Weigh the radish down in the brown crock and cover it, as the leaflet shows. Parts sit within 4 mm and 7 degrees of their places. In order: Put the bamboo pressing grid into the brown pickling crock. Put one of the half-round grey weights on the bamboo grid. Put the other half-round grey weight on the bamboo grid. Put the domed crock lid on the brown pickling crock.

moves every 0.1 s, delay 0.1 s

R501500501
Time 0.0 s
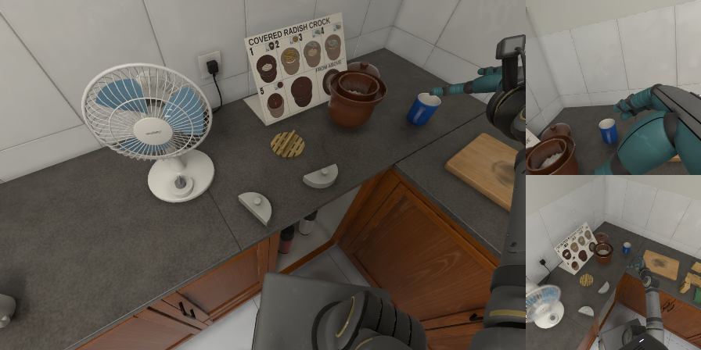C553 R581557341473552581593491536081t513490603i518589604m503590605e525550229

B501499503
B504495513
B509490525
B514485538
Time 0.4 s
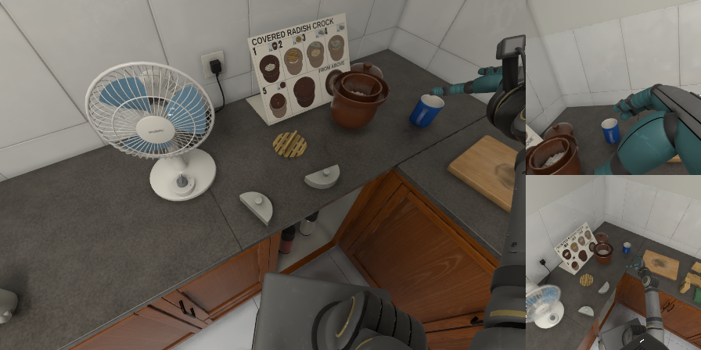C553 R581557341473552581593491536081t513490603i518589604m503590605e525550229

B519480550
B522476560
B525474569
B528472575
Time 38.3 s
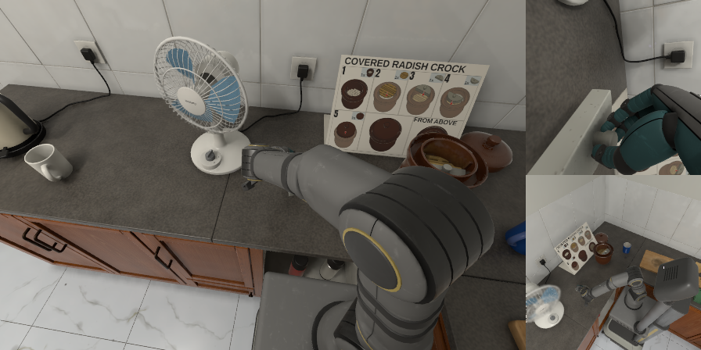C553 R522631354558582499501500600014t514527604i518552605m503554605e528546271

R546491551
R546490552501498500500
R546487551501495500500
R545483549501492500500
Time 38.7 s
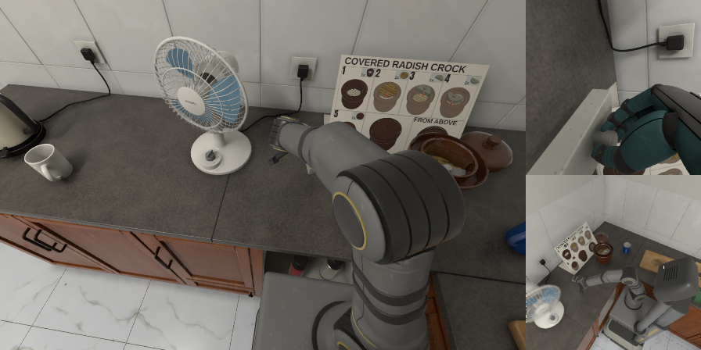C553 R537628371557582499501501600014t514527604i518552605m503554605e528549279

R543477546502487501500
R540473542502482501500
R534469536502478501500
R529468530502477501500
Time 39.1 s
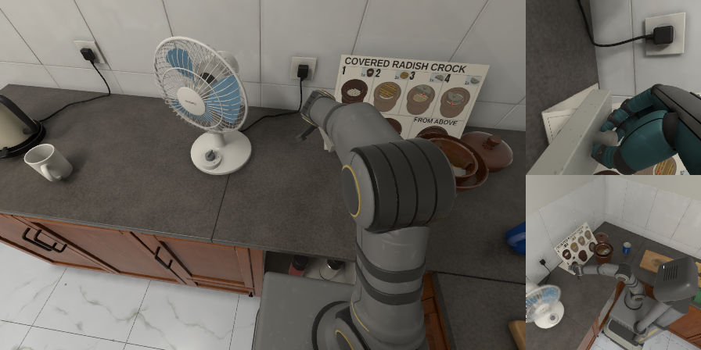C553 R552622387557582507488500599014t514527604i518552605m503554605e533551286

R525468523503476501500
R524470517503476501500t499512496i499492498m501494498
R526472510503476501500
R530475503503476501500
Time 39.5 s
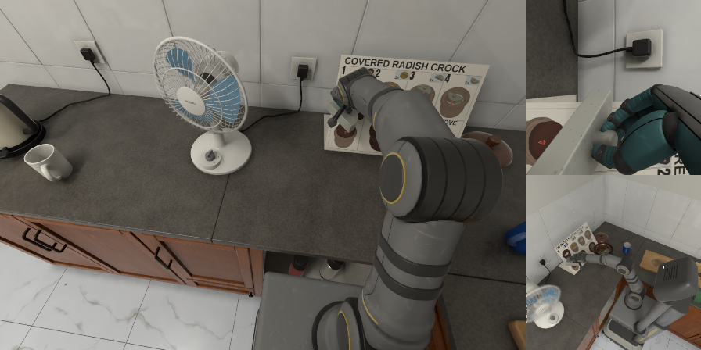C553 R561612397552582523461498592014t514527604i518552605m503554605e545551287

R535479495503476501500
R541482486502476501500
R547487476502476502500
R552491467502476502500
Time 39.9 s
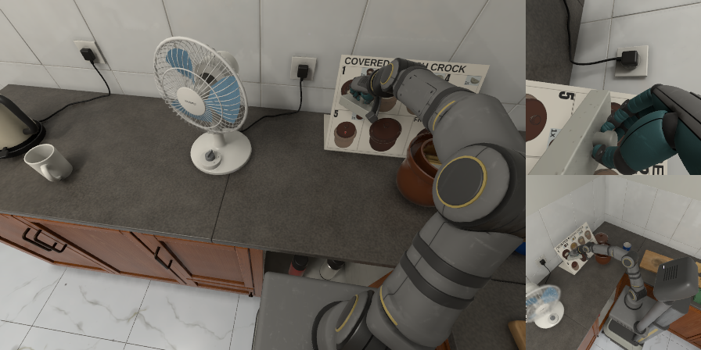C553 R572606397543582538438496578014t513527604i518552605m503554605e561553283

R555493462502476502500
R556494459502477502500
R556495458502478502500
R556496458501480502500
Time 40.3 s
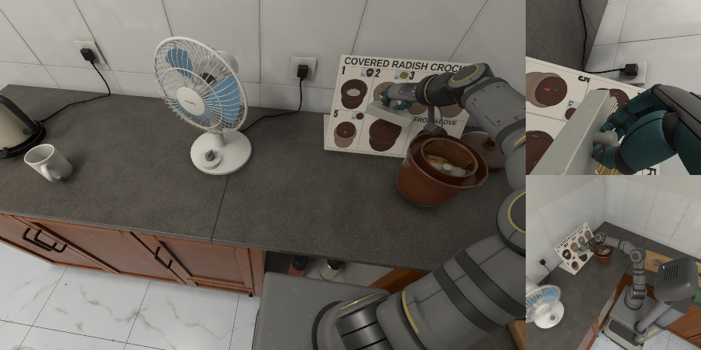C553 R590603385529581550419494558014t513527604i518552605m503554605e577557274

R556496458501481502500
R555496459500483502500
R553496460500485502500
R549498464500488501500
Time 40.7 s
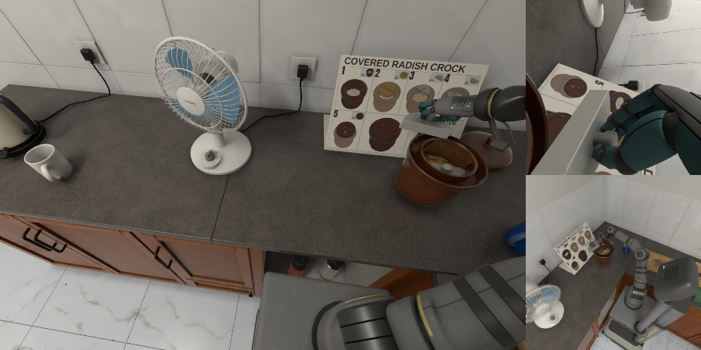C553 R609602371516581557408491538014t513527604i518552605m503554605e588565269

R536506473500492501500
R521513484499495500500
R508513493
hold
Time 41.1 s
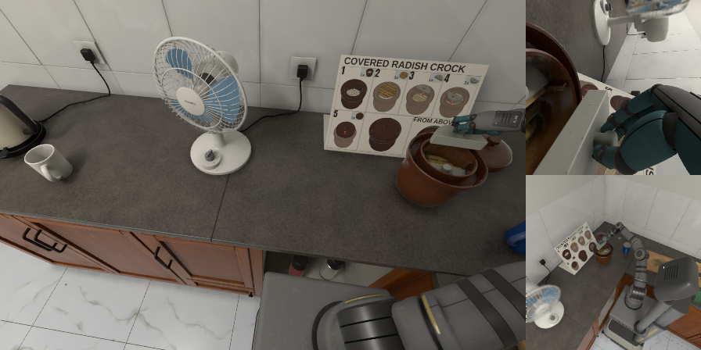C553 R623604361508581558404490528013t513527604i518552605m503554605e594572270

Rt501512496m501493497
hold
hold
hold
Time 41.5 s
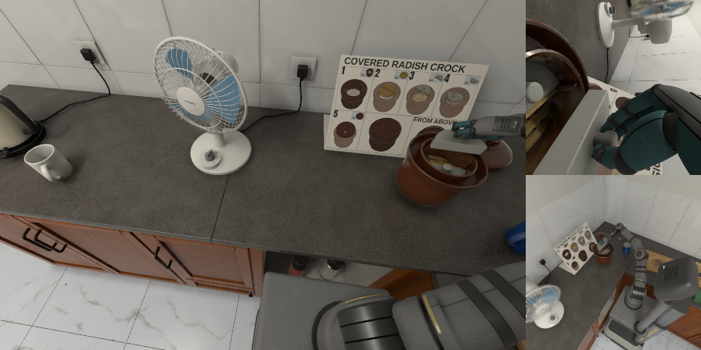C553 R623606360508581558404491527013t513527604i518552605m504554605e594573270

hold
R498498500
hold
hold
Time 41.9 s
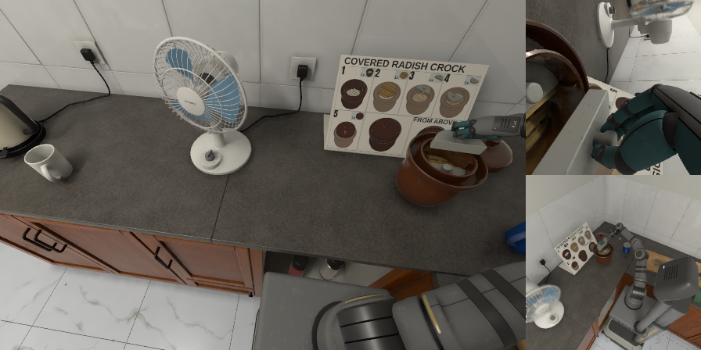C553 R623606360508581558404491527013t514527604i518552605m504554605e594573270

hold
R499501500502500502500
R498502500503501504500
R497504501504501506500
R497504501503501506500
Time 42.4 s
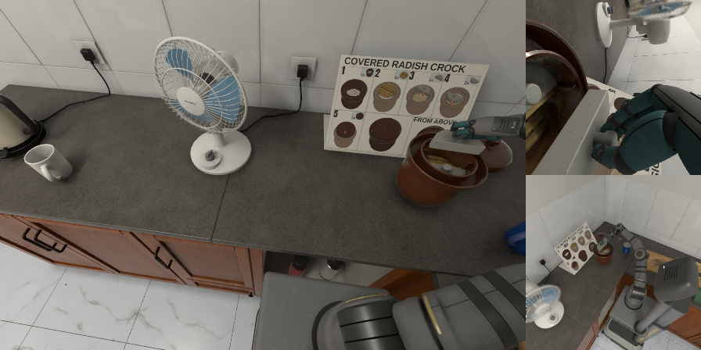C553 R623606360507580559404488527013t514527604i518552605m504554605e595573269

R499505500502500504500
R501507500
R501508500
R501508501501501500500
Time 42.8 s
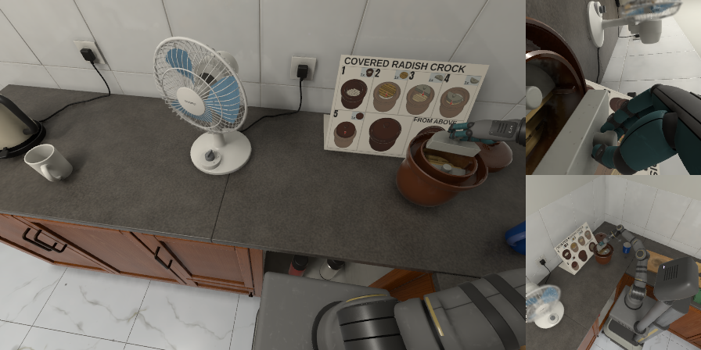C553 R622608360503579561405483527013t514527604i518552605m504554605e596575268

R501506501500505499500
R501504501500510499500
R499504501499509496500e496490487
R497505501498504494500
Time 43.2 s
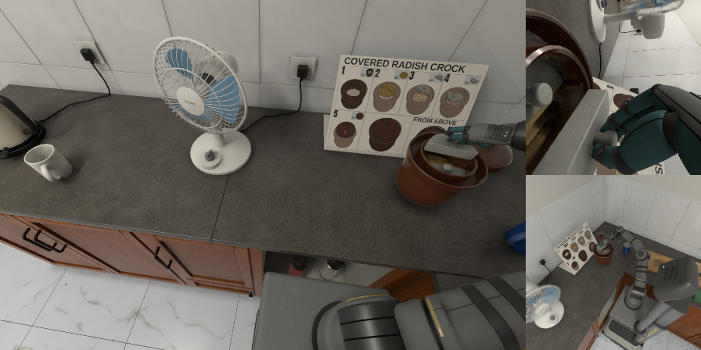C553 R623611361506579561407483532013t514527604i518552605m504553605e596574266

R497503500498500494500
R498501500
hold
R500499500
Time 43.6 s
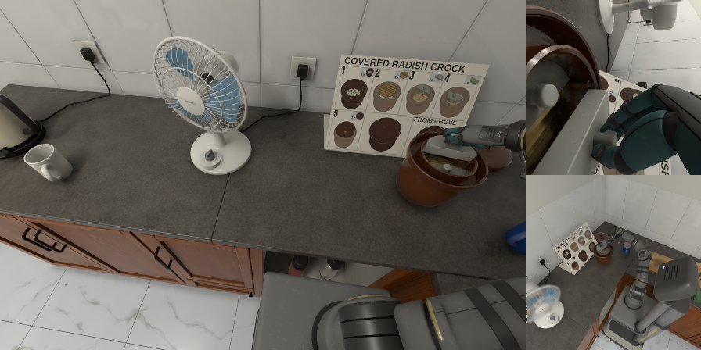C553 R622612361513579559407489535013t514527604i518552605m504553605e595572264

hold
R500500500
R499505500500499500500
R499512500500498499500
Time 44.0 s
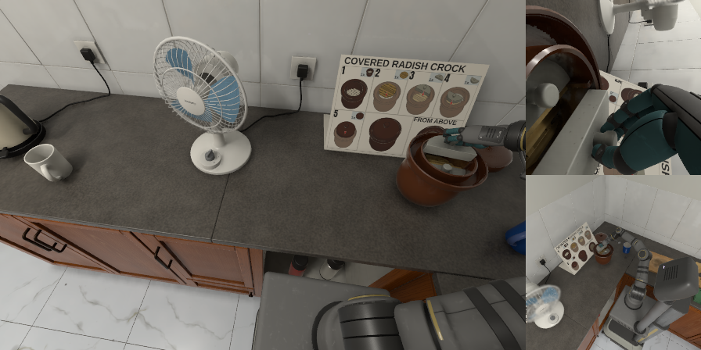C553 R622612361513579559407489535013t514527604i518552605m504553605e595572264

R499517500500497499500
R499520500
R499520500
R499519500
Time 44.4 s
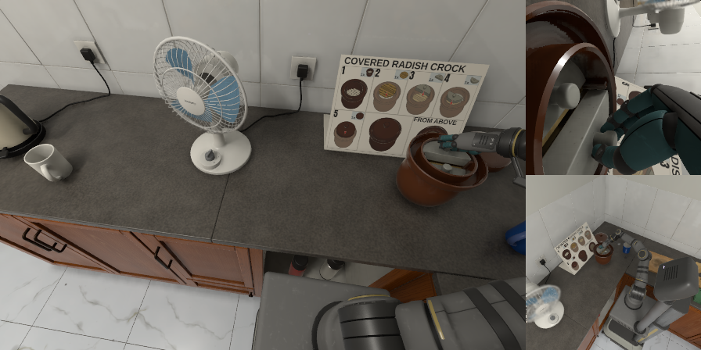C553 R622619361512579560406490532013t514527604i518552605m504553605e596574264

R499515500
R500511500t500509497i500495498m500495497
R500506500t500503499i500498499m500498499
Rt500499500i500501500m500501500
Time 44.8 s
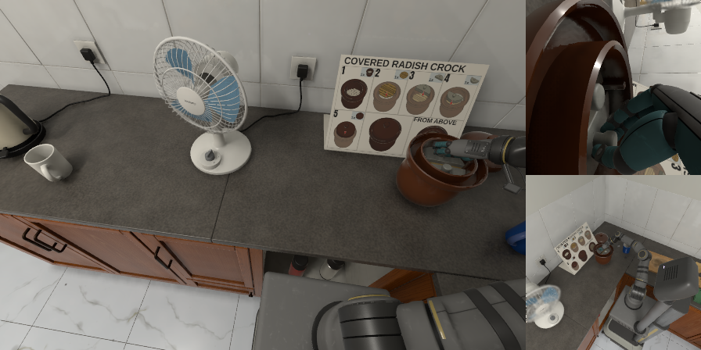C553 R622624361512579560406490532013t514527604i518552605m504553605e597576264

Rt500499500i500501500m500502500
Rt500499500i500502500m500502500
Rt500498500i500503500m500502500
Rt500495500i500506500m500505500
Rt499493500
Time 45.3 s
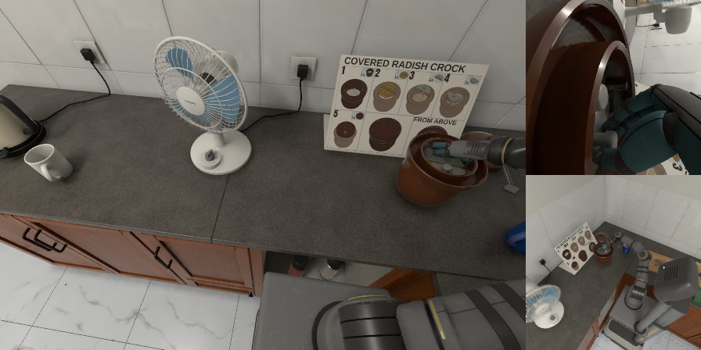C553 R622624361512579560406490532019t514524604i518555605m504556605e598576264

Rt499493500
Rt499494500m499501500
Ri500501500
Rt500497501
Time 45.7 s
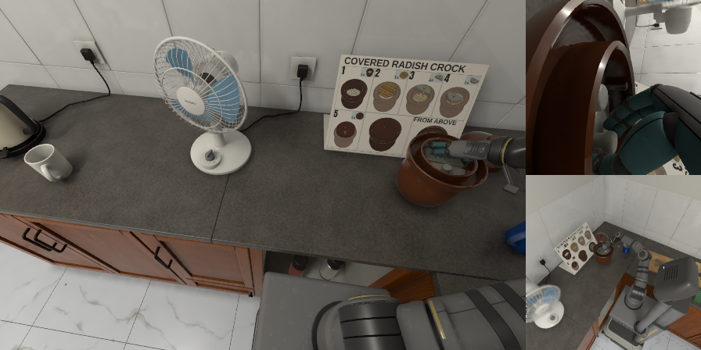C553 R622624361512579560406490532030t512517604i518559605m504560605e598576264

Rt500500501
hold
Rt501502500
hold
Rt501502500
Rt501502500
Rt501502500
R500501501t501502500
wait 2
R500490501
R500479501t502498500i500503500m500503500
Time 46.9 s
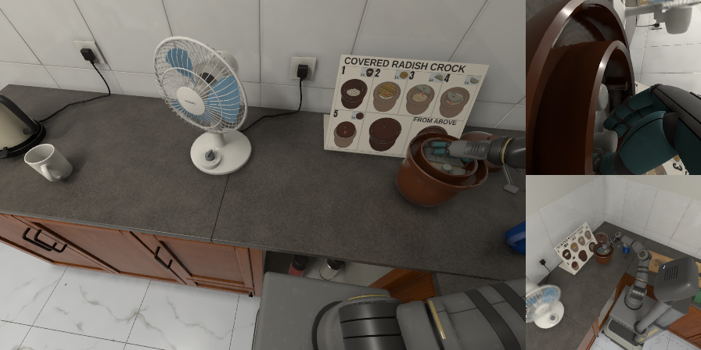C553 R622624361512579560406490532029t512518605i518560605m503560605e598576264

R503465503501503502500t501491500i500509500m500509500
R506459506503506505500t500486500i500514500m500514500
R511465511505511509500t499482500i500516500m500516500
R516476515507514512500t499482499i500517500m500517500
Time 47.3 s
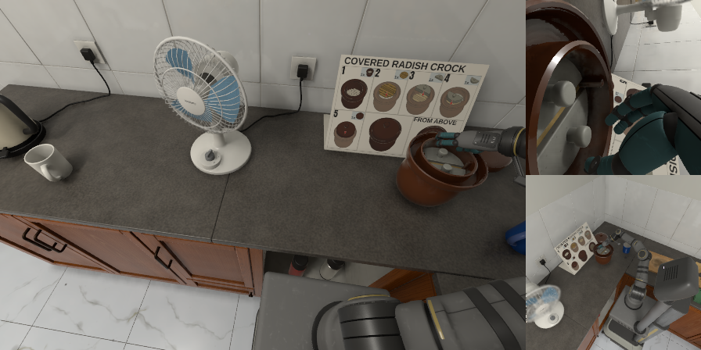C553 R623615362512579560407488535045t513511605i518568605m503569605e596574264

R519485517507517514500t500484498i499512500m500516500
R521488517508518515500i499509499
R521489516508518515500i500504499
R521490515508517516500
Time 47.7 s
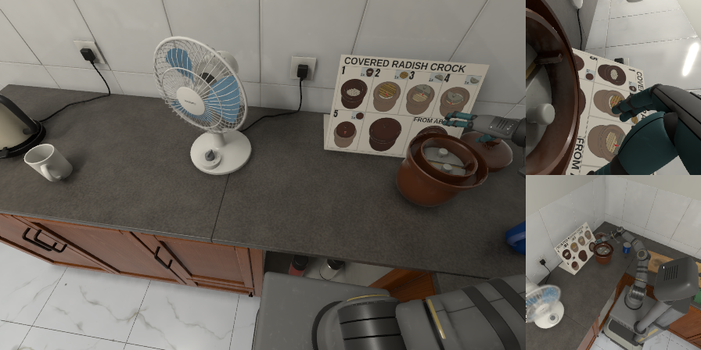C553 R629608367512576564418471549081t513492603i518587605m503588605e597576266

R522491513507517516500
R522492512507517517500
R523492511507517517500
R523493510507516517500
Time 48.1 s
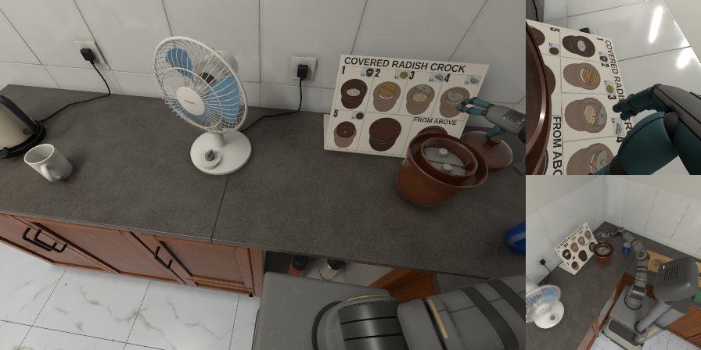C553 R636604372511572568437452561081t513490603i518589604m503590605e599580266

R523493509506516517500
R523494508506515518500
R523495507506515518500
R523496506506515519500
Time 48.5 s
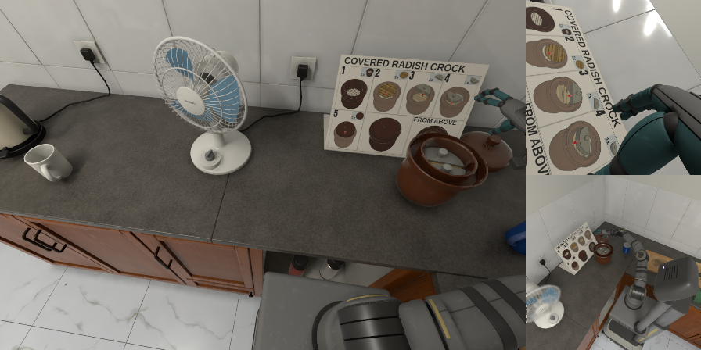C553 R644602375509569572461436567081t513490603i518589604m503590605e600583267

R523497506506514519500
R523497505506514519500
R523499504507513519500
R523499503506513520500
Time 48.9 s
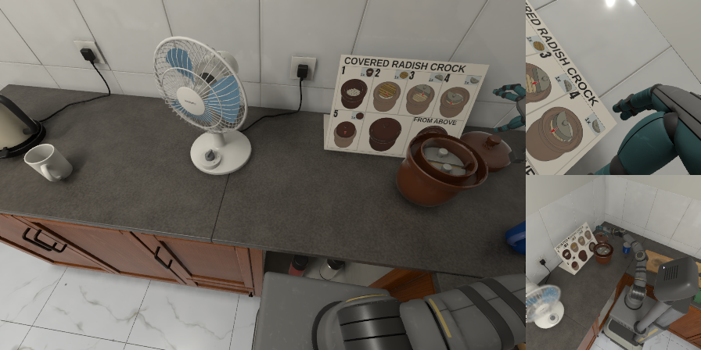C553 R652601377506566575489426566081t513490603i518589604m503590605e601586268

R522501503506513520500
R522502503506513520500
R521503502507512520500
R521504502507512520500
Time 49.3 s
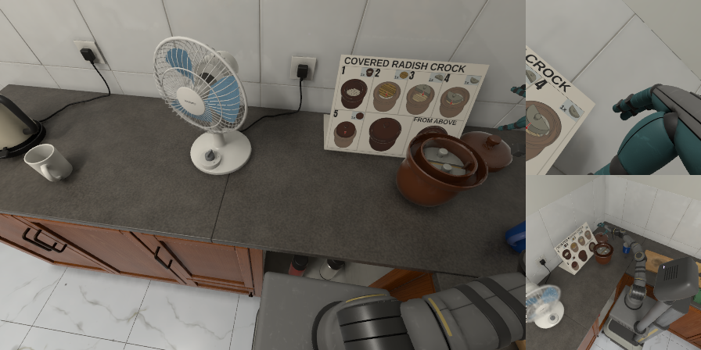C553 R660601378502561579517422560081t513490603i518589604m503590605e602590270

R520505501507511521500
R519505501506511521500
R518506501506511521500
R518507501507511521500
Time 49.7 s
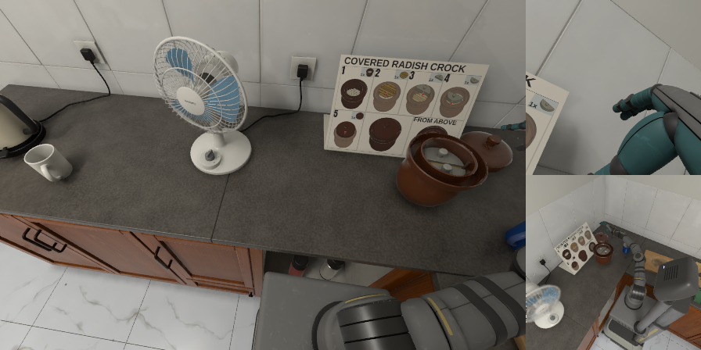C553 R667602379499554584544425549081t513490603i518589604m503590605e603593271

R517508501507510521500
R517509501508510521500
R516510501507510521500
R515510501508510521500
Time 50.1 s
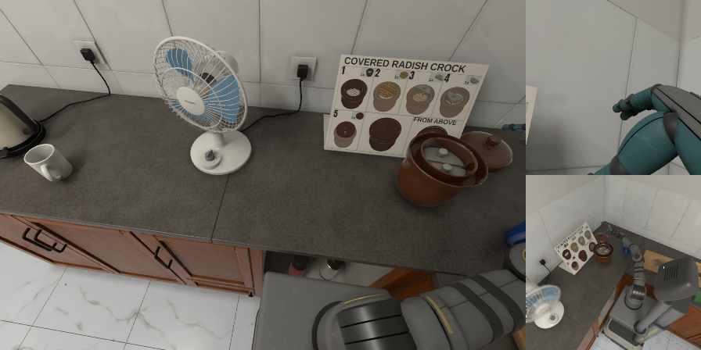C553 R673604379496547588567435537081t513490603i518589604m503590605e603596273

R513511501508509521500
R513511501508509521500
R512513502508509521500
R511513502508509521500
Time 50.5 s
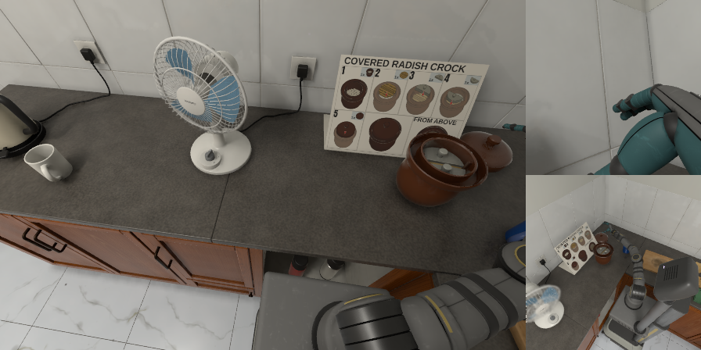C553 R678608379496537593585452523081t513490603i518589604m503590605e603599275

R510514503509508521500
R509514503509508521500
R507514503509508520500
R506513503508508519500
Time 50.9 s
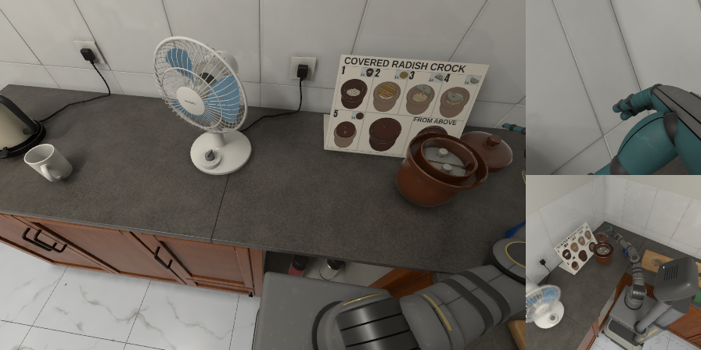C553 R682612380497526597596474510081t513490603i518589604m503590605e603603277

R505511502507507516500
R504508502505505512500
R502505501503503507500
R501501501
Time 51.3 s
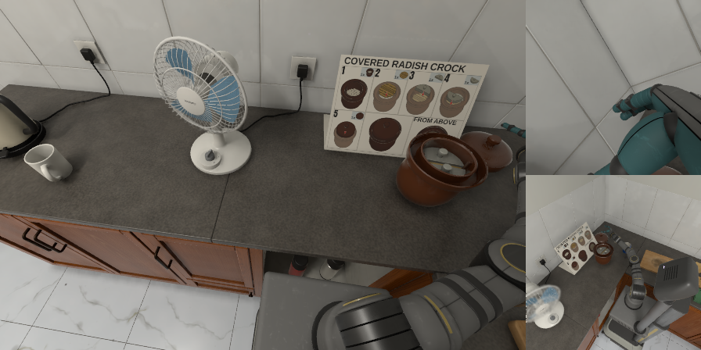C553 R684616381501517599600493500081t513490603i518589604m503590605e602607278

hold
hold
hold
hold
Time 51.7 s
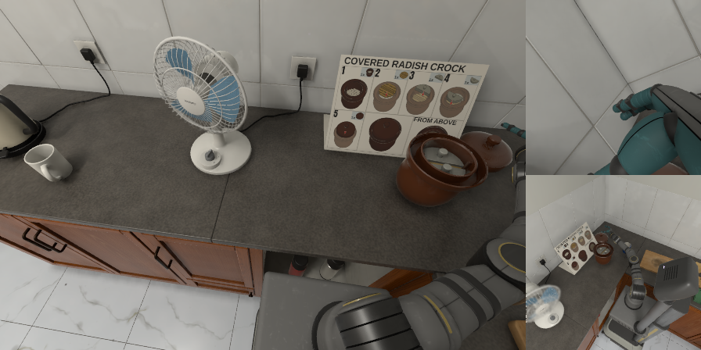C553 R684617381502516599600496499081t513490603i518589604m503590605e602607279

hold
R500499500
hold
R499498500
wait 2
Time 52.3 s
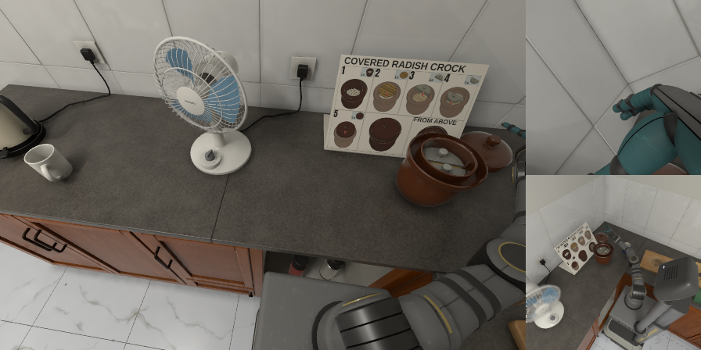C553 R684616381502516599600496499081t513490603i518589604m503590605e602607279

R500500500
hold
hold
hold
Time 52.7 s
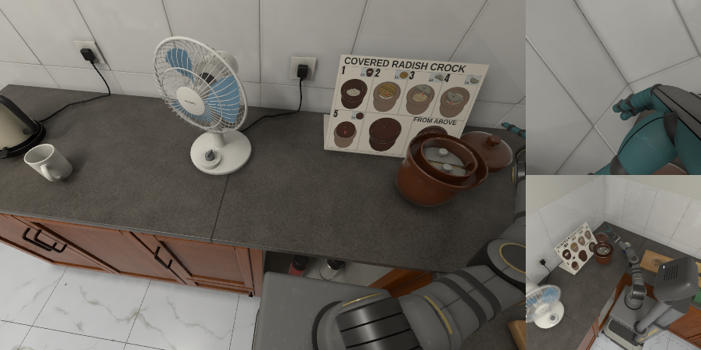C553 R684617381502516599600496499081t513490603i518589604m503590605e602607279

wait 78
R500504500e500504500
R500511500e500511500
R500521501e500521501
R499528501e499529500
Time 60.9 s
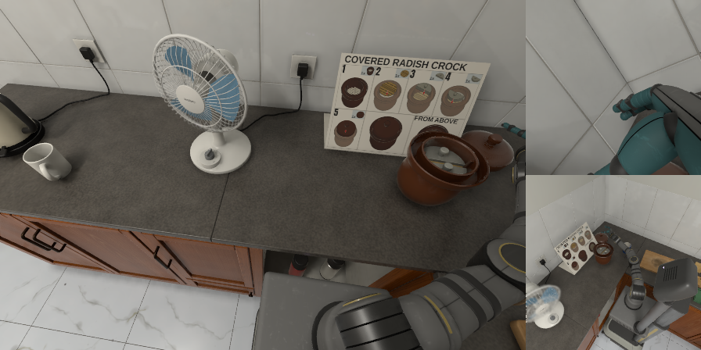C553 R684617381502516599600496499081t513490603i518589604m503590605e602606279

R499534501e500534500
R499532500e501533499
R500528500e500529500
R500526500e500527500
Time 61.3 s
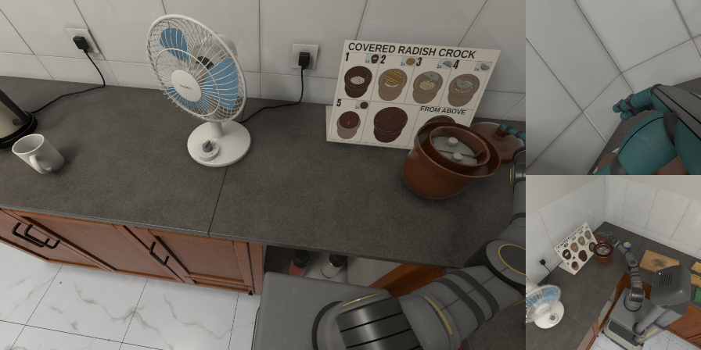C553 R684618381502516599600496499081t513490603i518589604m503590605e602607279

R500526500e500526501
R500522500e500523500
R500513500
hold
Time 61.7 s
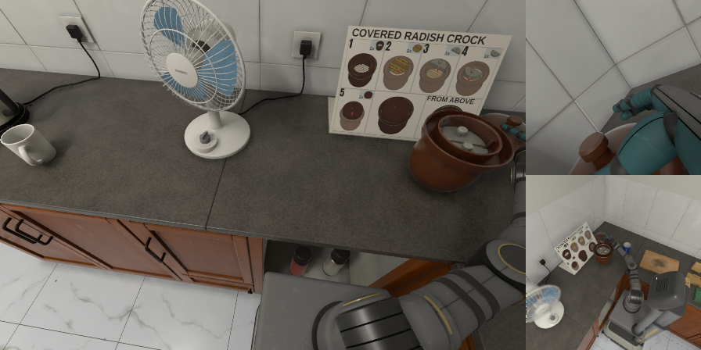C553 R684617381502516599600496499081t513490603i518589604m503590605e602607279

hold
hold
hold
hold
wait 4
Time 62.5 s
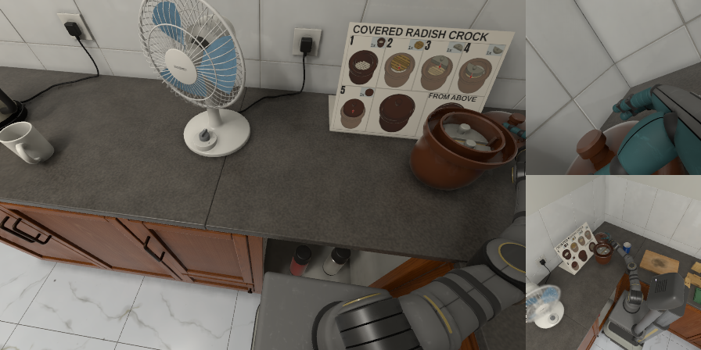C553 R684617381502516599600496499081t513490603i518589604m503590605e602607279

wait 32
R498502506
R496504511
R494506516
R495506517
R495505516
